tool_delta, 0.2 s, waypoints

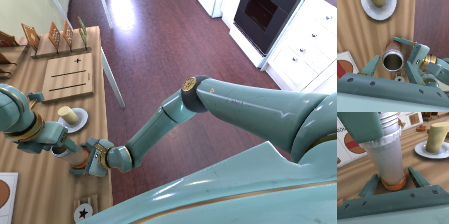R -316 569 164, -92 38 10, 10 -1 99, 82. L -318 456 163, 0 100 -1, 100 0 -6, 70. Base. Camera 589, 0 85 53, 100 0 0

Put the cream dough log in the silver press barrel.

R500500500501500500500 L501499500500500500500 B500500500
